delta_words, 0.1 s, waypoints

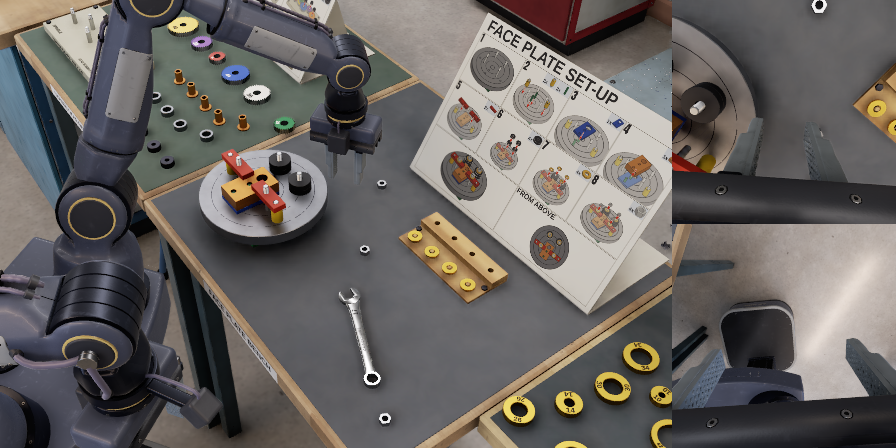R -197 736 414, 0 100 0, -35 0 -94, 110. L 7 924 1056, -1 100 0, 94 1 -35, 36. Base. Camera 1046, -1 70 71, 100 1 0

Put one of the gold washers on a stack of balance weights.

R right 0 L right 29 down 10 near 13 cw 3 B500500500
